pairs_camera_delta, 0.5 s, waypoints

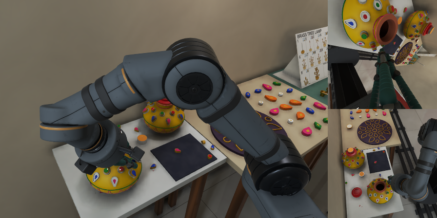R -89 145 688, 29 41 86, -37 -78 50, 14. Base. Camera 1426, 7 -80 -59

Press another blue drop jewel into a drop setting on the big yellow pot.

position x=-91 y=+35 z=-24 rotation rx=+8.8 ry=+1.6 rz=-9.2 grip=-14 | base forward=+0 left=-1 turn_left=+0.0
